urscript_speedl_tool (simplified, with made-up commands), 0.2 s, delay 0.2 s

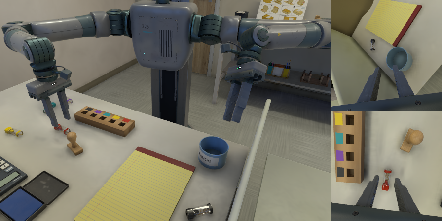R -383 474 665, 0 100 0, -50 0 -87, 42. L 203 383 553, -29 76 -58, -32 49 81, 34. Base. Camera 531, 0 54 84, 100 -1 0

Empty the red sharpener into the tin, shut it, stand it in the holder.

right: speedl(in_tool([0.002, 0.003, 0.100, 0.00, 0.00, 0.00]), a=5)
right: rq_move(172)
left: speedl(in_tool([0.000, 0.000, 0.000, 0.00, 0.00, 0.00]), a=5)
left: rq_move(187)
set_base([0.000, 0.000, 0.00])
